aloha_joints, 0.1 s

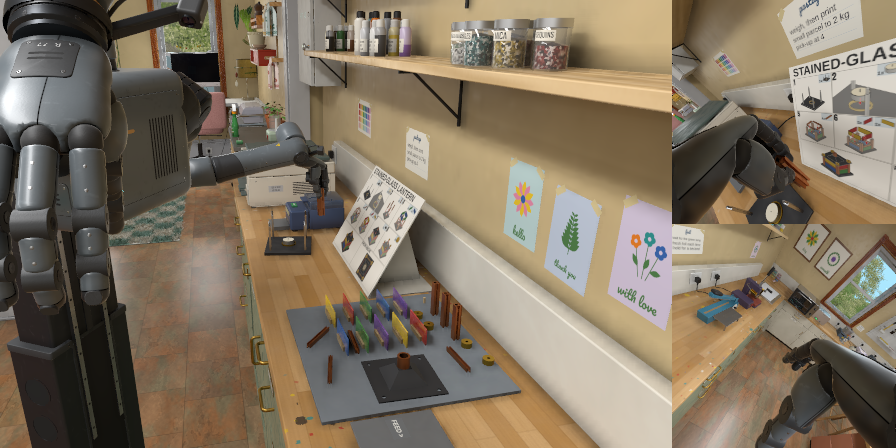R joints 62 114 -44 97 -100 91 -117, 479 -500 530, -1 0 -100, 50 -87 -1, 96, tips 17 -13 122, 29 106 123, 6 107 125, -18 107 121. L joints -38 28 48 110 21 -69 54, 167 737 212, 12 4 -99, -6 -100 -4, 6, tips 17 -36 122, 24 -58 125, 6 -58 124, -14 -43 56. Torso joints 848. Base. Camera 740 -762 660, -31 89 -32, 94 33 0
[-0.659, 0.485, 0.837, 1.921, 0.359, -1.209, 0.937, 0.06, 0.017, -0.036, 0.122, 0.024, -0.058, 0.125, 0.006, -0.058, 0.124, -0.014, -0.043, 0.056, 1.084, 1.985, -0.763, 1.698, -1.750, 1.587, -2.047, 1.00, 0.017, -0.013, 0.122, 0.029, 0.106, 0.123, 0.006, 0.107, 0.125, -0.018, 0.107, 0.121, 0.848, 0.000, 0.000, 0.000]

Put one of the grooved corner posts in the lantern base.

[-0.734, 0.591, 0.919, 1.721, 0.642, -1.032, 0.619, 0.00, 0.023, -0.068, 0.107, 0.022, -0.036, 0.115, 0.006, -0.041, 0.114, -0.014, -0.043, 0.056, 1.082, 1.986, -0.764, 1.699, -1.751, 1.585, -2.045, 1.00, 0.017, -0.013, 0.122, 0.029, 0.106, 0.124, 0.006, 0.107, 0.125, -0.018, 0.107, 0.121, 0.849, 0.000, 0.000, 0.000]
